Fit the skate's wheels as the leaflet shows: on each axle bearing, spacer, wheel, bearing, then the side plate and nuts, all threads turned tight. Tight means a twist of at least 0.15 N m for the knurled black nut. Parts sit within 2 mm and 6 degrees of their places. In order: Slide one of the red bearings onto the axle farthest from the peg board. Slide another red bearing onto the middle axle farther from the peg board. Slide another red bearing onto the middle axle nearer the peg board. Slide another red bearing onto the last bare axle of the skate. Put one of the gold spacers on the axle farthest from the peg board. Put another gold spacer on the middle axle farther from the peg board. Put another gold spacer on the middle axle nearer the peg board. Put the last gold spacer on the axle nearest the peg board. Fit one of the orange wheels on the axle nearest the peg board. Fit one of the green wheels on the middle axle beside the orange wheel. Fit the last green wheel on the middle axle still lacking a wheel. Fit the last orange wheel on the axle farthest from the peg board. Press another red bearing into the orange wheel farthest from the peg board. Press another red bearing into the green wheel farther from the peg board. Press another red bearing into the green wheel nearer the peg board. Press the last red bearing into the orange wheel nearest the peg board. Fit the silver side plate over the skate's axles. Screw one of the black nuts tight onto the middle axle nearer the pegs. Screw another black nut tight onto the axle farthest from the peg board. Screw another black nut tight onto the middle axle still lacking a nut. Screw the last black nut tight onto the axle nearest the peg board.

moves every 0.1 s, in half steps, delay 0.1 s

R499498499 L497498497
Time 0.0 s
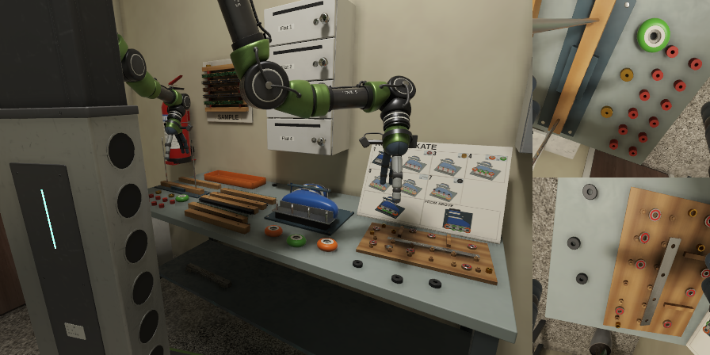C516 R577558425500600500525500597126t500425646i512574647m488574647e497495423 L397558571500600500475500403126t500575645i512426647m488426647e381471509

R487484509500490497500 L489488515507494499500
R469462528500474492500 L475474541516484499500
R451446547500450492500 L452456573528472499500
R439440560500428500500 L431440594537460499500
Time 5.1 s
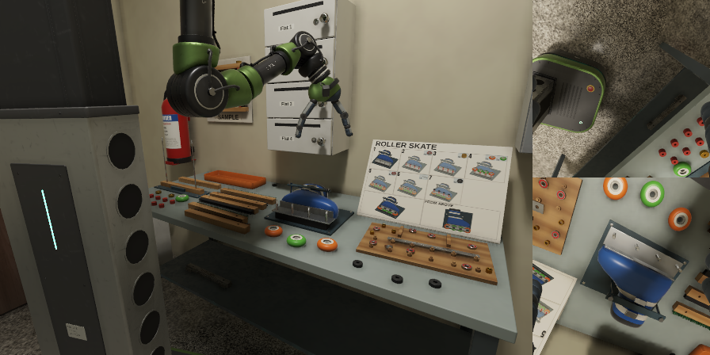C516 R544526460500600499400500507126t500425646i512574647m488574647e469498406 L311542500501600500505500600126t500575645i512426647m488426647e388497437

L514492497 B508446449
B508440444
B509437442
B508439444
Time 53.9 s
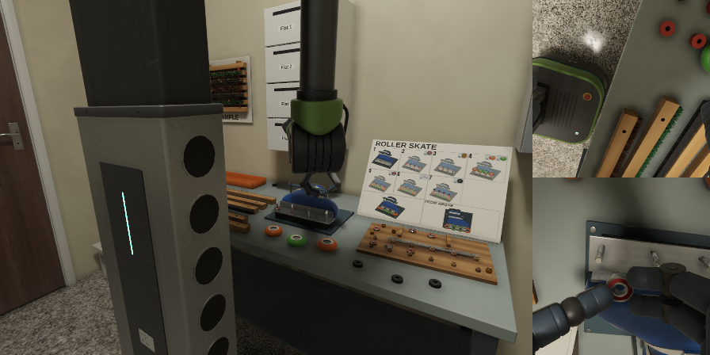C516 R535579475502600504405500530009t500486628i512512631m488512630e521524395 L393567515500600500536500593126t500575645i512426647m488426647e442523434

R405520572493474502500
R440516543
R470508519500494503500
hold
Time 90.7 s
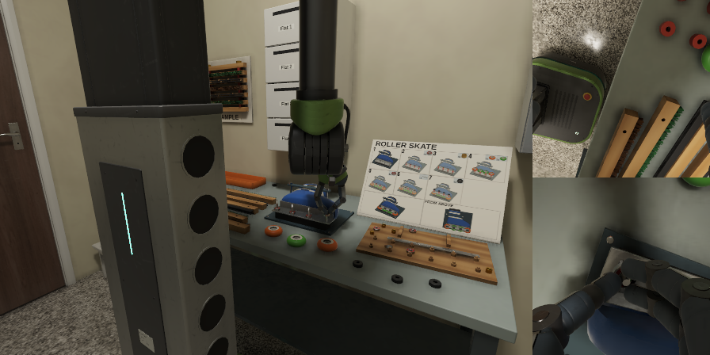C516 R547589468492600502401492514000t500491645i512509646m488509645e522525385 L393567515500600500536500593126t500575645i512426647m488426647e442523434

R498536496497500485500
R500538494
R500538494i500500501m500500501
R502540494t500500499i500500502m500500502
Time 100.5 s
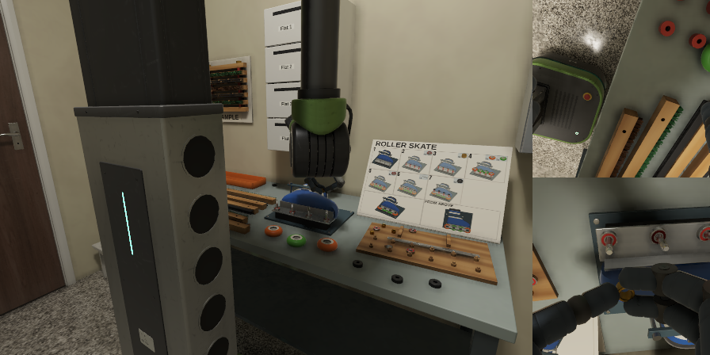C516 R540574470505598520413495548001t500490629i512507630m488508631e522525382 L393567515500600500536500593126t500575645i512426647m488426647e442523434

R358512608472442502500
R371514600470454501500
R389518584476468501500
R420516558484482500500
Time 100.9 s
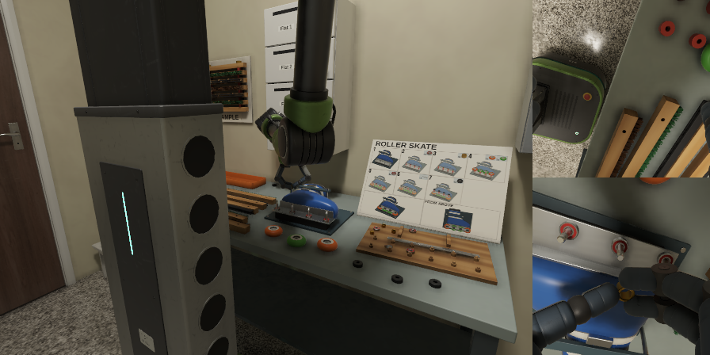C516 R514577490501600504401500514001t500490629i512507630m488508631e516521409 L393567516500600500536500593126t500575645i512426647m488426647e442523434

R456508531
hold
R498498499
hold
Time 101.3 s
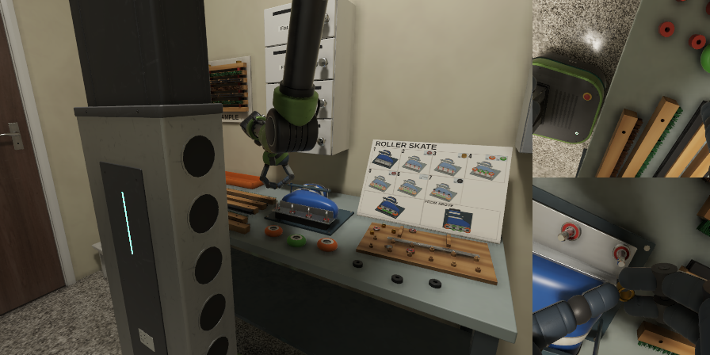C516 R506578496501600499400501509001t500490629i512507630m488508631e513519415 L393568516500600500536500593126t500575645i512426647m488426647e443523434

hold
hold
hold
R501498498
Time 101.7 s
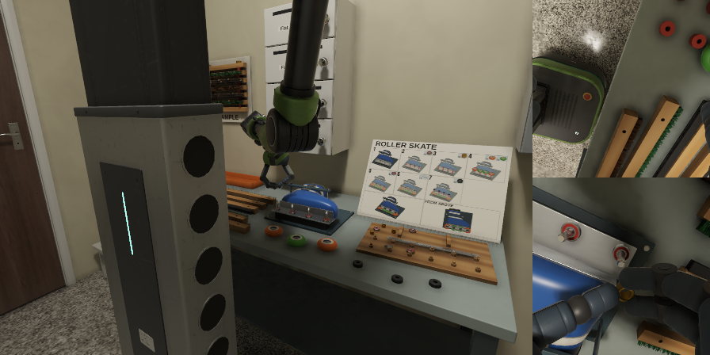C516 R507578496500600499400500509001t500490629i512507630m488508631e513519415 L393568516500600500536500593126t500575645i512426647m488426647e442523434

hold
hold
R504518498503500505500
R506536500504500511500
R507550498504500514500
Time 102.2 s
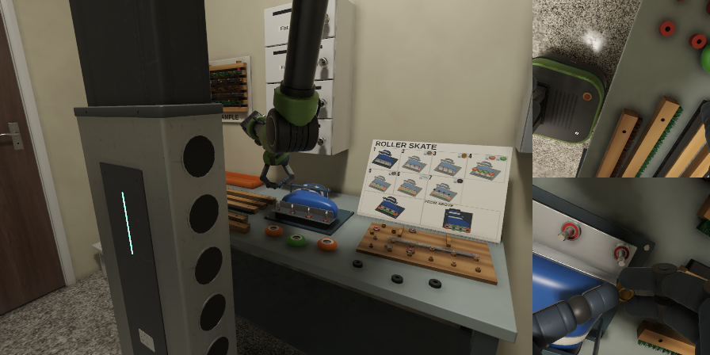C516 R507579496500600500400500509001t500490629i512507630m488508631e513519415 L393567516500600500536500593126t500575645i512426647m488426647e442523434

R504550498505500512500
R503546497505500510500
R503538497
R501532496
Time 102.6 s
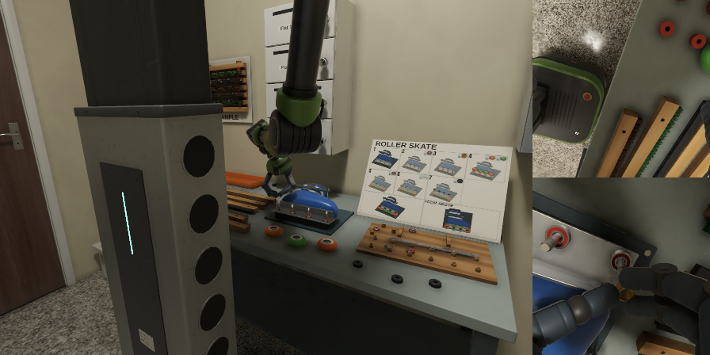C516 R507588496493600502401492509001t500490629i512507630m488508631e515520413 L393568516500600500536500593126t500575645i512426647m488426647e442523434

R500528497500500500500
R501528498
R501526498
R501526498
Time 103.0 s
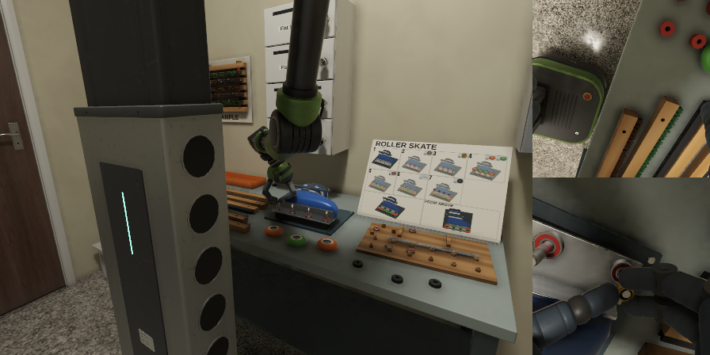C516 R507593496492600503401492509001t500490629i512507630m488508631e515520414 L393568516500600500536500593126t500575645i512426647m488426647e442523434

R501524498t500502500m500495497
R501516498
hold
R501502498
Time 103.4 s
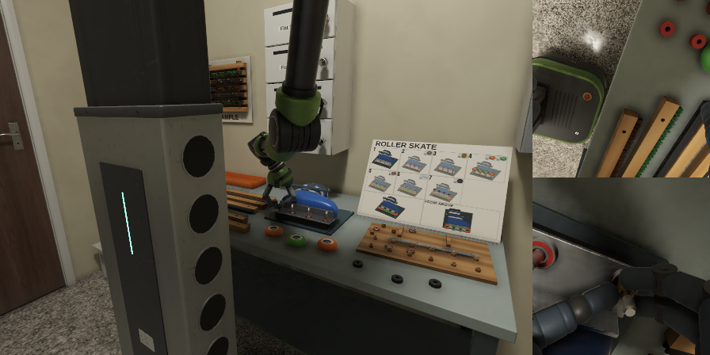C516 R507597496492600503401492509001t500490629i512507630m488508630e515519415 L393568516500600500536500593126t500575645i512426647m488426647e442523434

hold
hold
Rt500501500i500499500m500498499
Rt500499500i500499500m500499500
Rt500498500i500502500m500502500
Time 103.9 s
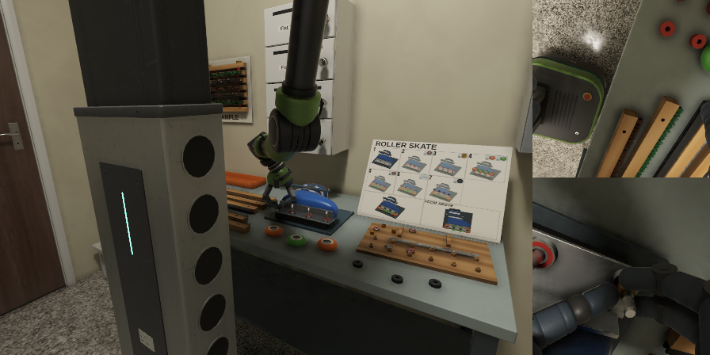C516 R507597496492600503401492509001t500490629i512507631m488508630e515519415 L393568515500600500536500593126t500575645i512426647m488426647e442523434

Rt500497500i500503500m500503500
Rt500496500i500505500m500504500
Rt500493500i500508500m500506500
Rt500493500i500508500m500506500
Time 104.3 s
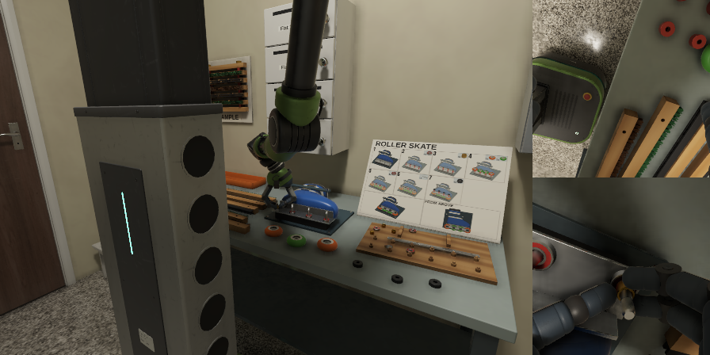C516 R507598496492600503401492509007t500487629i512510631m488512631e514519415 L393568516500600500536500593126t500575645i512426647m488426647e442523434

Rt500493500i500505500m500504500
Rt500494500i500502500
hold
R504482501t500497501
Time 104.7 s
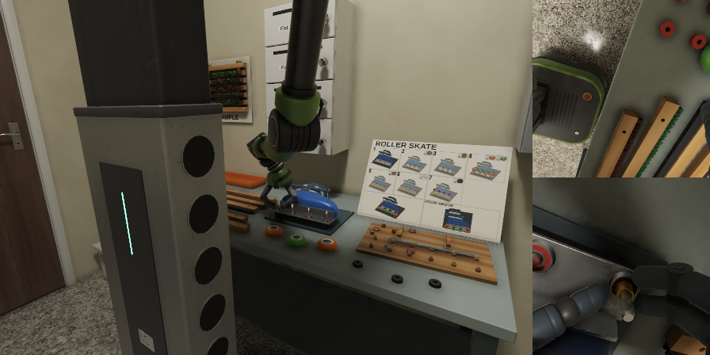C516 R507598496493600503401492509018t500481629i512516631m488516631e514519415 L393568515500600500536500593126t500575645i512426647m488426647e442523434

R504454501
R518422497499500502500
R543400484499506502500t500502500
R577404471498516499500t500503500
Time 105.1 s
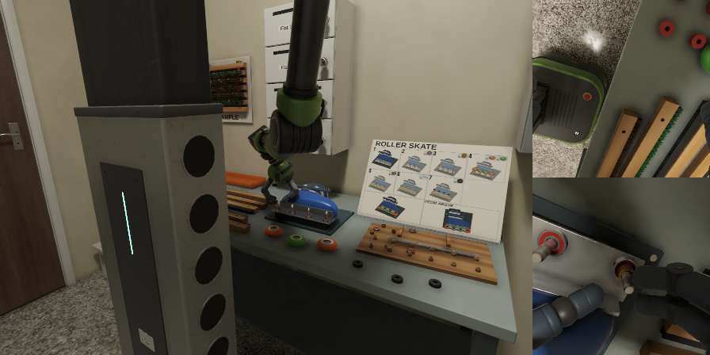C516 R510587496492600503401492510020t500479630i512516631m488516631e516520412 L393568516500600500536500593126t500575645i512426647m488426647e442523434

R612424458498526499500t500503500
R635452452498534496500t500502500
R649472448498540496500
R652488448497542495500
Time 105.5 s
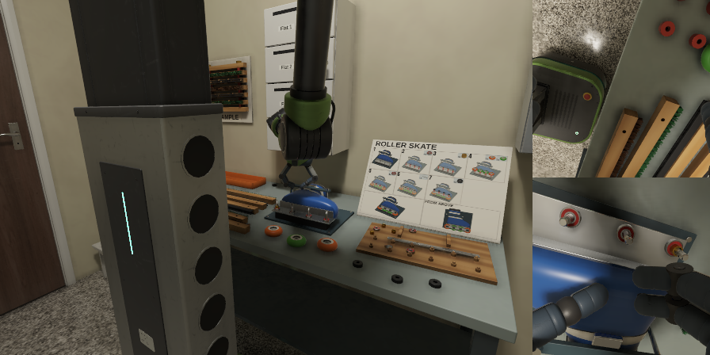C516 R527577490493600504403493524017t500482630i512516631m488516631e520522407 L393567515500600500536500593126t500575645i512426647m488426647e442523434

R652496448497542495500
R652506448495542496500
R651514449495542496500
R651524449495542496500
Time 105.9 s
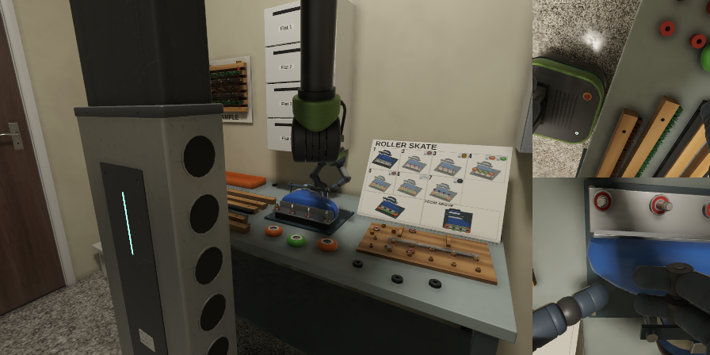C516 R557577480496600503414495550017t500482629i512516631m488516631e526523403 L393567516500600500536500593126t500575645i512426647m488426647e442523434

R648534450497542495500
R644546451497542495500
R637562453497540495500
R617570461495534496500
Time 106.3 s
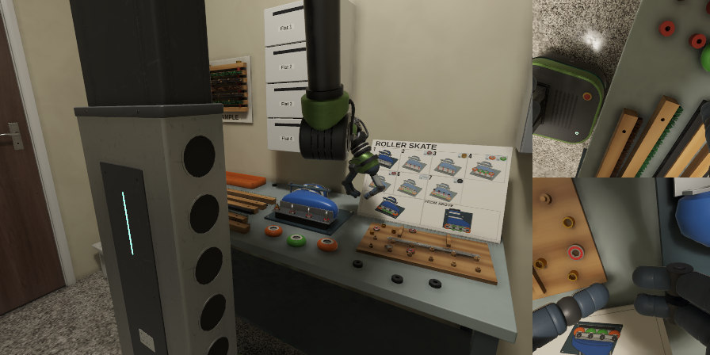C516 R581584473498600501428498570017t500482629i512516631m488516631e533522406 L393567515500600500536500593126t500575645i512426647m488426647e442523434

R590576469497522497500
R557562480500512497500
R527538489
hold
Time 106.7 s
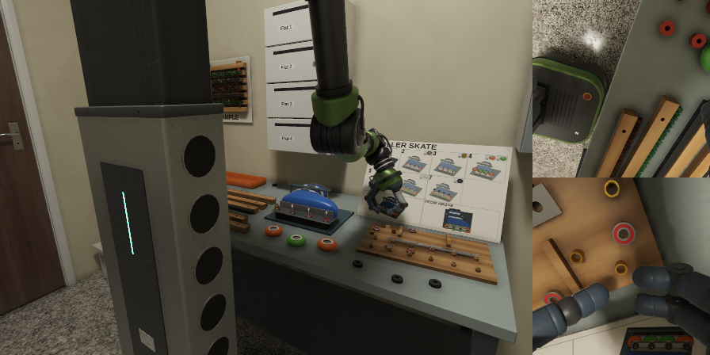C516 R594596468499600500436499577017t500482629i512516631m488516631e538520410 L394567516500600500536500593126t500575645i512426647m488426647e442523434

hold
hold
hold
R500518500498500499500
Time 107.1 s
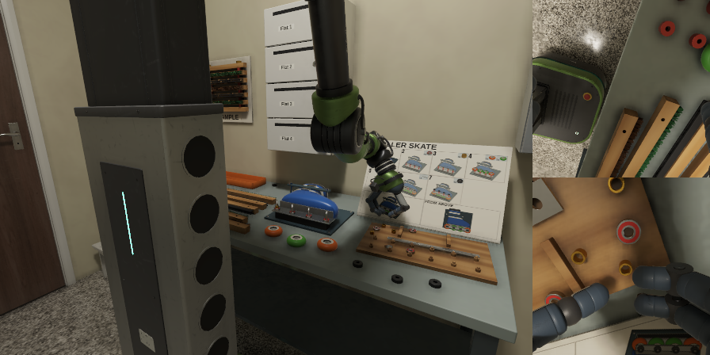C516 R594596468500600500436500577017t500482629i512516631m488516631e538520410 L393567515500600500536500593126t500575645i512426647m488426647e442523434

R499538502
R499548502
R497546500
R498534499
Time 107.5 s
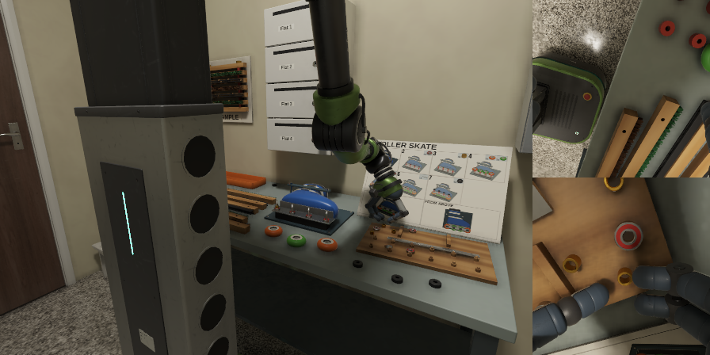C516 R594603469500600499436501577017t500482629i512516631m488516631e540519413 L394567515500600500536500593126t500575645i512426647m488426647e442523434

R498524499
R498514499
hold
hold
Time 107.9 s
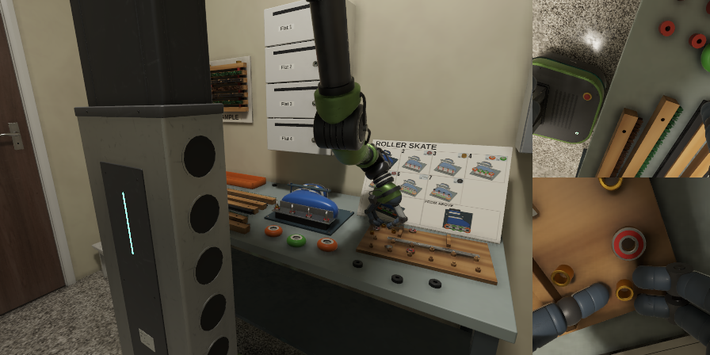C516 R594606469500600500436501577017t500483629i512516631m488516631e541518414 L393567515500600500536500593126t500575645i512426647m488426647e442523434

hold
Rt500504500i500496500m500496500
Ri500495500m500495500
Rt500505500i500495500m500495500
Rt500504500i500495500m500495500
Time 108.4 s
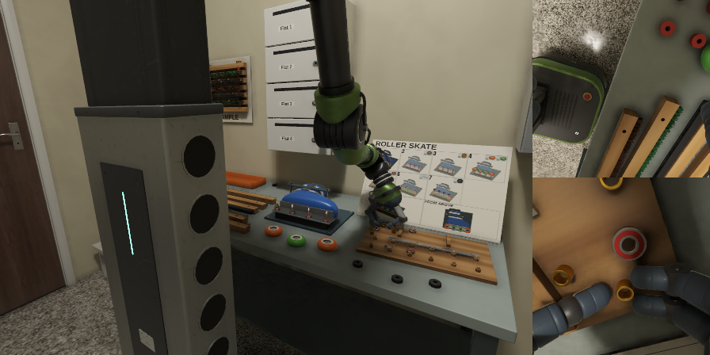C516 R594606469501600500436501577012t500485629i512514631m488514631e541518414 L394567515500600500536500593126t500575645i512426647m488426647e442523434

Rt500504500i500495500m500495500
R498500499t500504501i500495500m500495500
Rt500502501i500495500m500495500
Rt500500499i500499499m500499499
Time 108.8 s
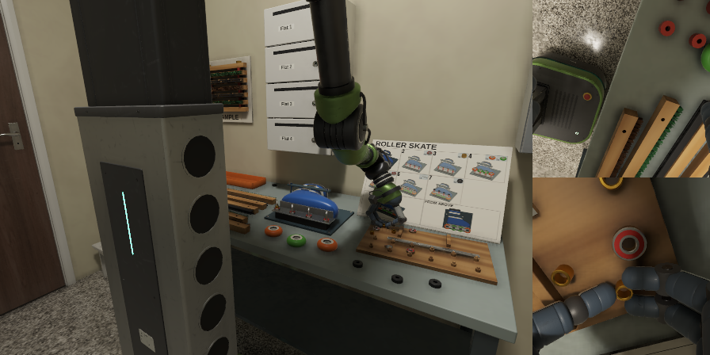C516 R594606469501600500436501577004t500488629i512509631m488509631e541518414 L393567515500600500536500593126t500575645i512426647m488426647e442523434

Rt500502498i500499498m500499498
Rt500503497i500499498
Rt500504498i500498499m500498499
hold
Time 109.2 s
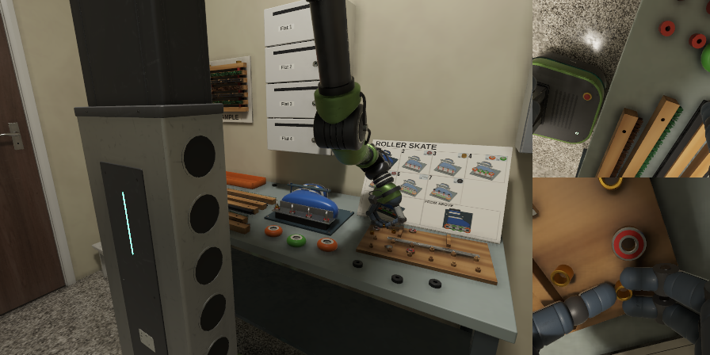C516 R594606469500600500436501577002t500488628i512508630m488508630e541518414 L394567516500600500536500593126t500575645i512426647m488426647e442523434

hold
hold
R500498497
R500490497
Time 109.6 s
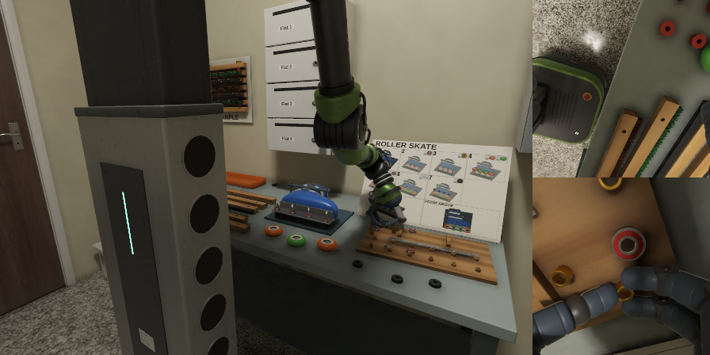C516 R594606469500600500436500577001t500489628i512508631m488507630e541518414 L393567515500600500536500593126t500575645i512426647m488426647e442523434

R498474499
R494444500500498500500
R483414504500492500500
R454392511500482500500t500502500i500497498
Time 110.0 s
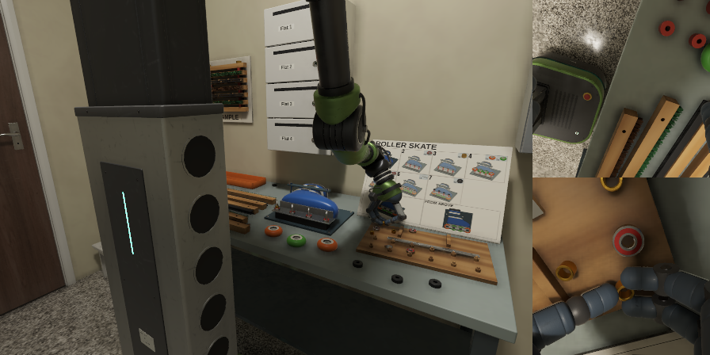C516 R593601469500600500436500577001t500489628i512508631m488507630e539519411 L394567516500600500536500593126t500575645i512426647m488426647e442523434

R419384518499468502500
R385396528499460502500
R362414533499454502500
R346438537500452500500
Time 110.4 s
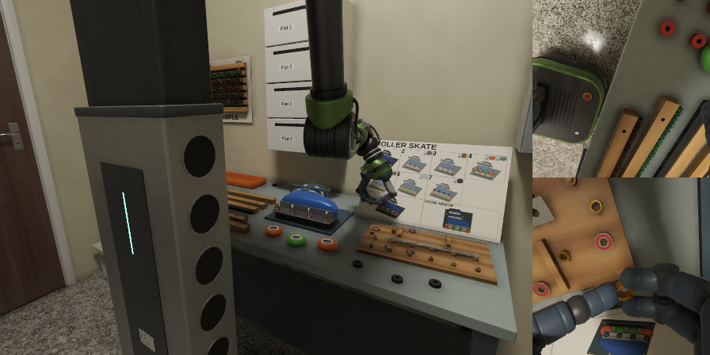C516 R580582473500600499423501564001t500489629i512508630m488507630e530522404 L393567515500600500536500593126t500575645i512426647m488426647e442523434

R340454537500452500500
R336470539499452502500
R334482540500452503500
R334496540500454503500
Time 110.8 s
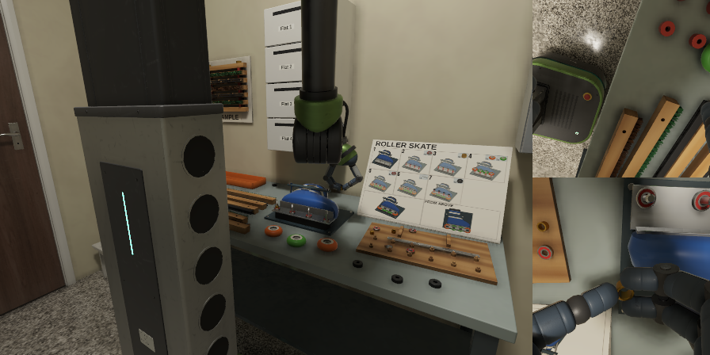C516 R556575478501600499410501543001t500489629i512508630m488507630e525523401 L393567515500600500536500593126t500575645i512426647m488426647e442523434

R337508537500456503500
R357520533500466503500
R386526526500478503500
R429522516
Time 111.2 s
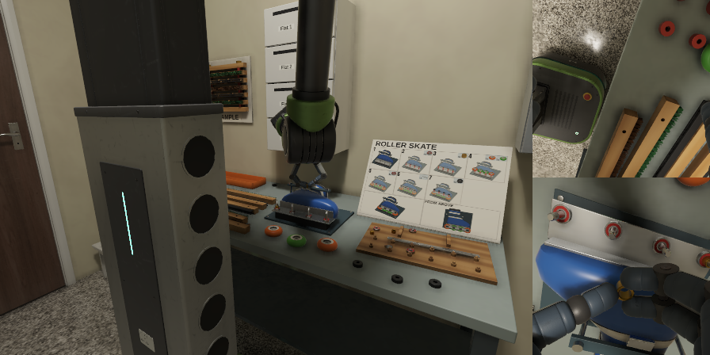C516 R529576485501600499402501519001t500489629i512508630m488507630e520523403 L393567516500600500536500593126t500575645i512426647m488426647e442523434

R466512506502496501500
R490504499
hold
hold
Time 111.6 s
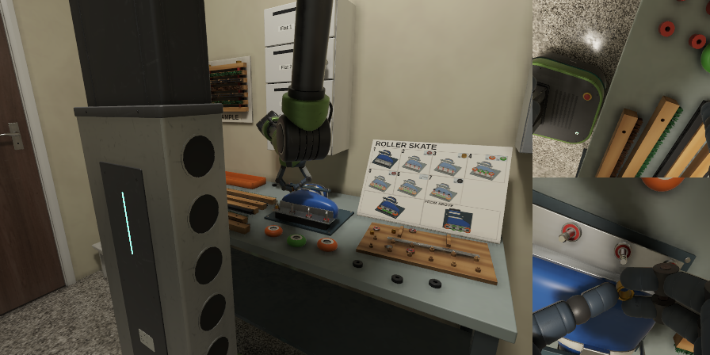C516 R520578487500600499401500515001t500489629i512508630m488507630e518522405 L393568516500600500536500593126t500575645i512426647m488426647e442523434

R500516497499500502500
R501534496499500504500
R503550497498500506500
R503552497
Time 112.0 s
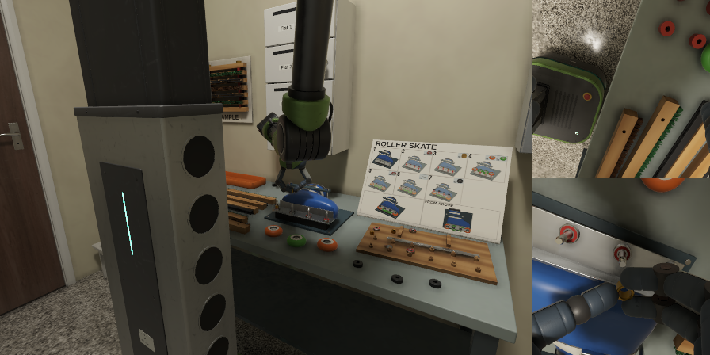C516 R520582487499600499401499515001t500489629i512508630m488507630e518522405 L393568516500600500536500593126t500575645i512426647m488426647e442523434

R503546497
R500538497
R500532497
R500528497
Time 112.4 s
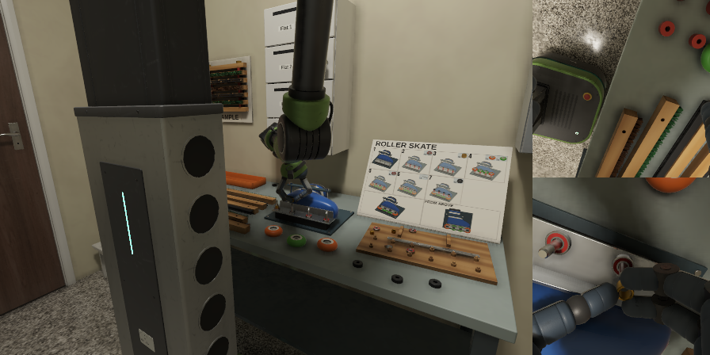C516 R520589487497600498401498515001t500489629i512508630m488507630e519522406 L393568516500600500536500593126t500575645i512426647m488426647e442523434

R500526497
R500524497
R501526498
R500524497
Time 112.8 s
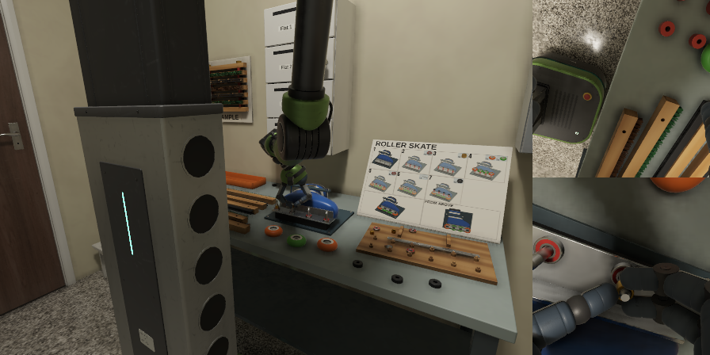C516 R520594487497600498401498515001t500489629i512508630m488507630e518522407 L393568516500600500536500593126t500575645i512426647m488426647e442523434

R500518497
Rt500503498m500499500
hold
hold
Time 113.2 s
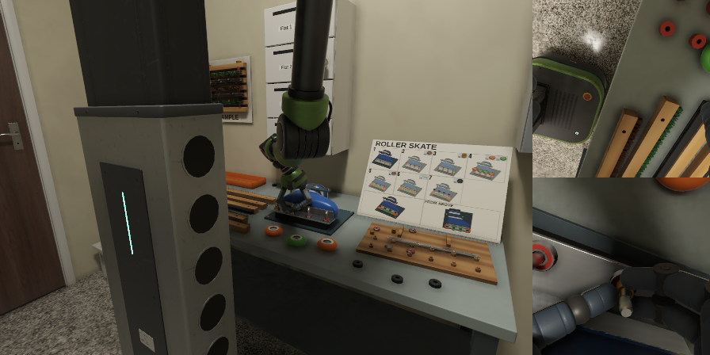C516 R520597487497600498401498515001t500489629i512508630m488507630e518522408 L393567516500600500536500593126t500575645i512426647m488426647e442523434

Rt500501499i500498499m500499500
Rt500500501i500500501m500500499
Rt500498500i500502500m500501500
Rt500497500i500503500m500503500
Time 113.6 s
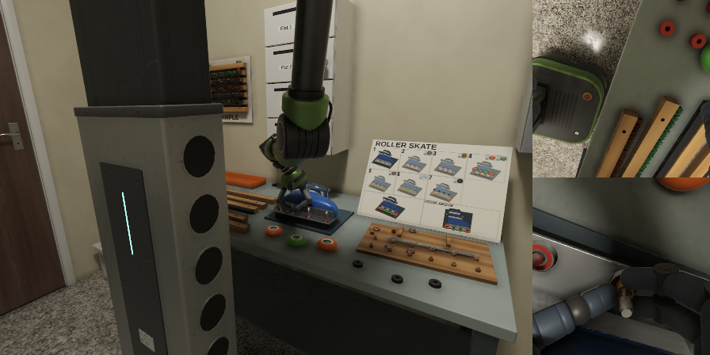C516 R520597487497600498401498515002t500489629i512508631m488507631e518522408 L393568516500600500536500593126t500575645i512426647m488426647e442523434

R501498498t500496500i500504500m500505500
Rt500495500i500507500m500508500
Rt500497500i500507500m500508500
Rt500498500i500504500m500505500
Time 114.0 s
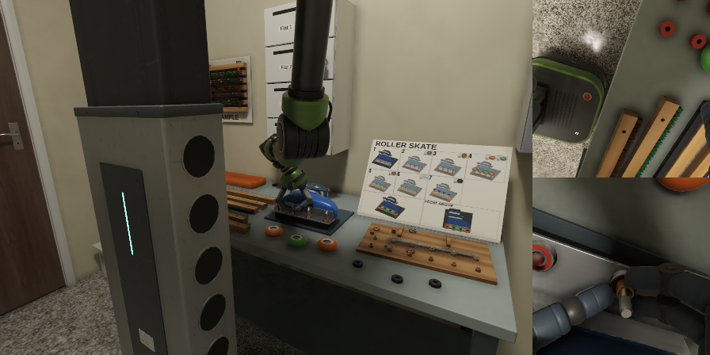C516 R520597487497600498401498515010t500485629i512512631m488512630e518522408 L393568516500600500536500593126t500575645i512426647m488426647e442523434

Rm500502500
hold
R500484497
R500456497
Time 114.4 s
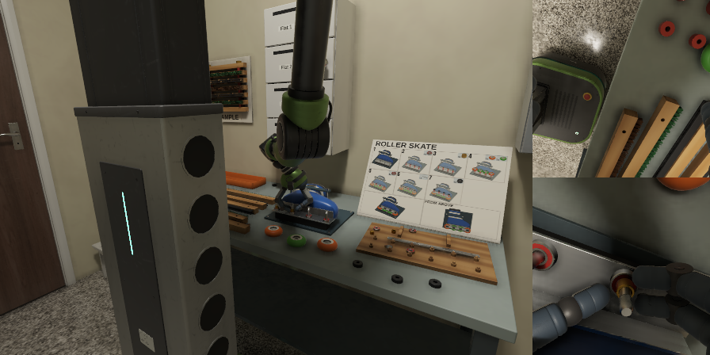C516 R520597487497600498401498515016t500483629i512516631m488516630e518522407 L393568516500600500536500593126t500575645i512426647m488426647e442523434

R518430489500502500500
R548418475500508500500
R586430455500520500500
R614454440500532500500
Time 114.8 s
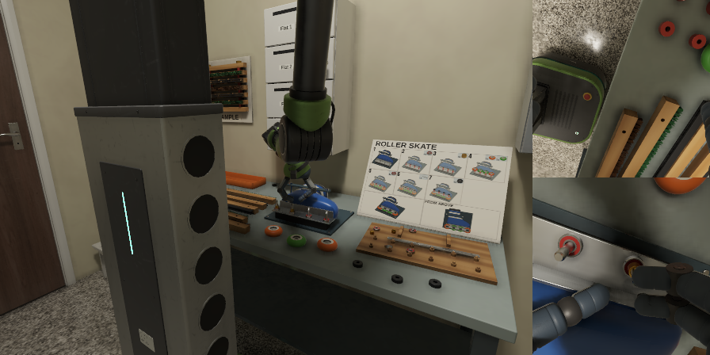C516 R525586485497600499402498517016t500483629i512516631m488516630e519523404 L393568516500600500536500593126t500575645i512426647m488426647e442523434

R632478431501540498500
R640494428500544497500
R640506428500546497500
R640516428498546496500
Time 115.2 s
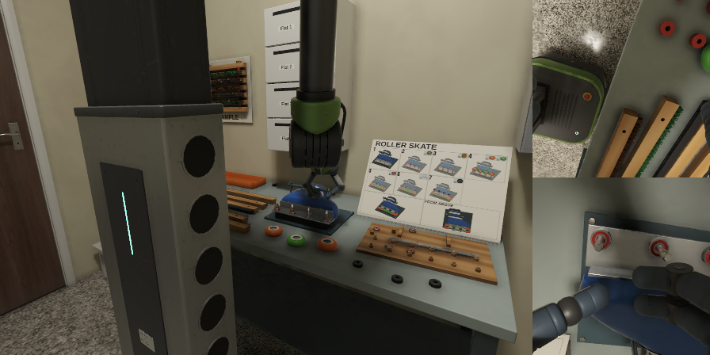C516 R547582474497600500408498539016t500483629i512516631m488516630e523524396 L393567515500600500536500593126t500575645i512426647m488426647e442523434

R636528429500546494500
R635542431500544494500
R618554438501538496500
R592562450500528497500
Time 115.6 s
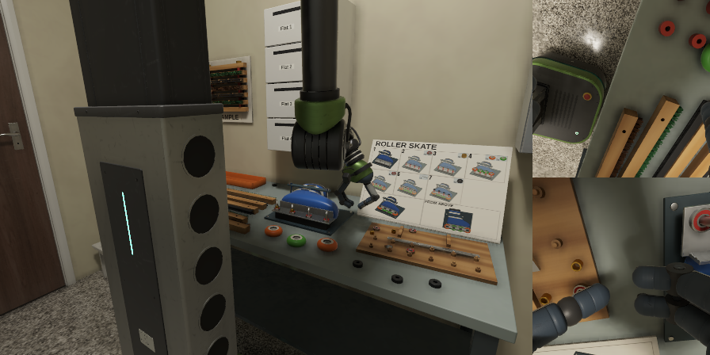C516 R570587462499600500422499562016t500483629i512516631m488516630e525524393 L393567516500600500536500593126t500575645i512426647m488426647e442523434

R560552467500516497500
R530532483
hold
hold
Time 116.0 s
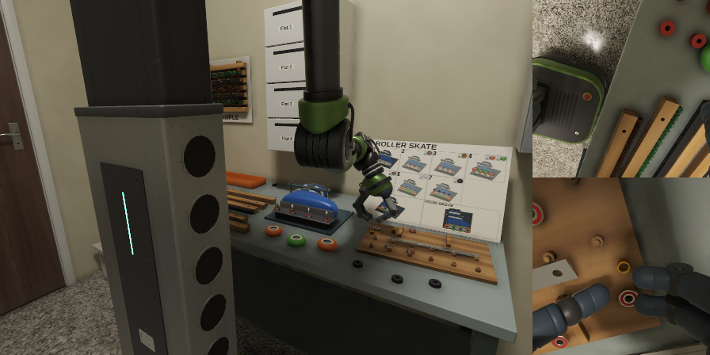C516 R580595457499600500428500569016t500483629i512516631m488516630e528524394 L394567515500600500536500593126t500575645i512426647m488426647e442523434

hold
R498520499500502500500
R498540499
R498552499
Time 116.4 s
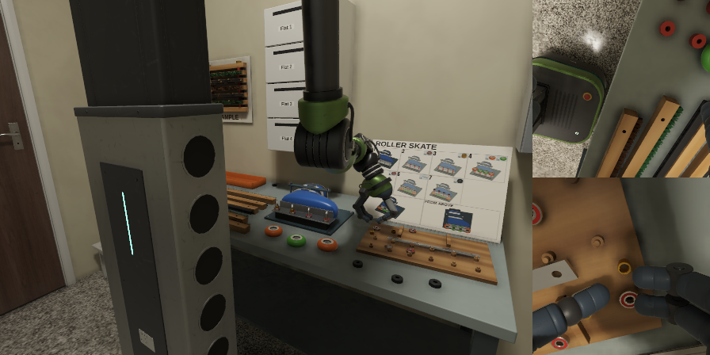C516 R580598457500600500428500570016t500483629i512516631m488516630e528524395 L393567515500600500536500593126t500575645i512426647m488426647e442523434

R498548499
R498538499
R498526499
R500514497
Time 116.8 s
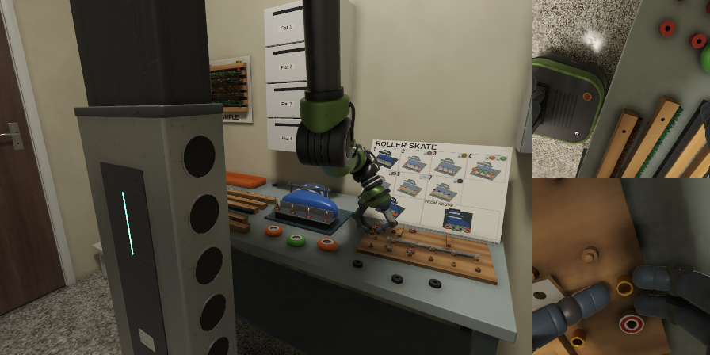C516 R580605457499600500429500570016t500483629i512516631m488516630e529524396 L394567516500600500536500593126t500575645i512426647m488426647e442523434

hold
Rt500500501
hold
Rt500499501
Rt500503501i500496500m500496500
R498502499t500504501i500495500m500495500
Ri500495500
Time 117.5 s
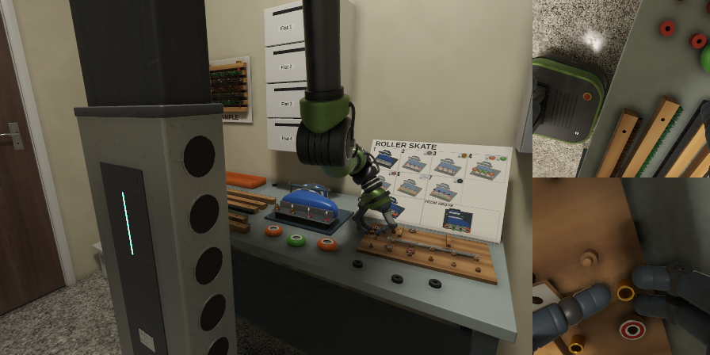C516 R580606457500600500429500570015t500484629i512516631m488516630e529524397 L393567515500600500536500593126t500575645i512426647m488426647e442523434

R498502499500500500500t500505500i500495500m500495500
Rt500505500i500495500m500495500
Rt500505500i500495500m500495500
Rt500500501i500495500m500498500
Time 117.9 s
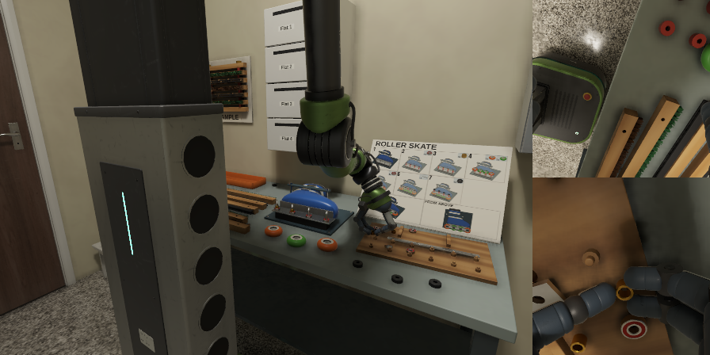C516 R581606457500600500429500570004t500488630i512509631m488510631e529524397 L394567515500600500536500593126t500575645i512426647m488426647e442523434

Rt500501499i500499499
Rt500503498i500498498m500499499
Ri500499498
Rt500504498i500498499m500498499
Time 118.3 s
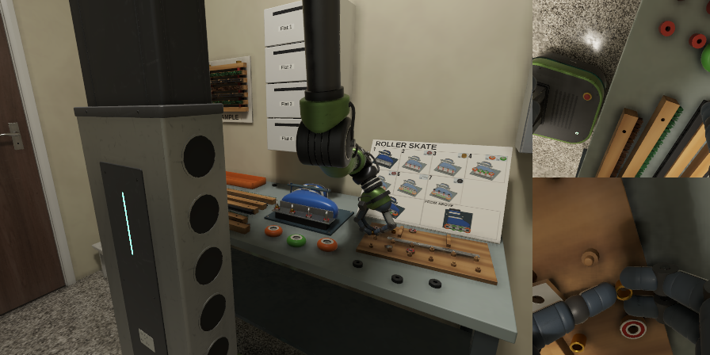C516 R580606457500600500429500570003t500488629i512508631m488508631e529524397 L393567515500600500536500593126t500575645i512426647m488426647e442523434

hold
hold
hold
hold
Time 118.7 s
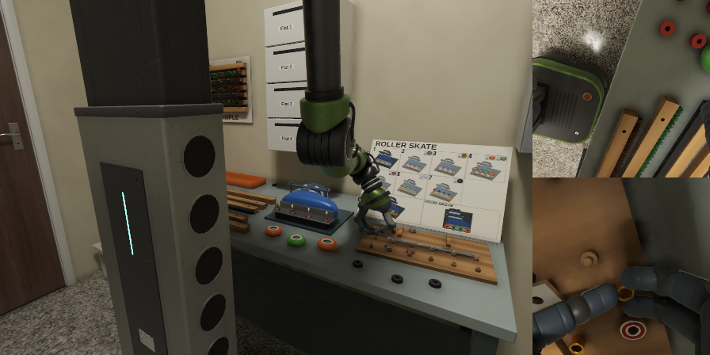C516 R580606457500600500429500570002t500489629i512508631m488508630e529524397 L393567515500600500536500593126t500575645i512426647m488426647e442523434

R498492499
R498480499
R497452500500498500500
R492426504500494500500
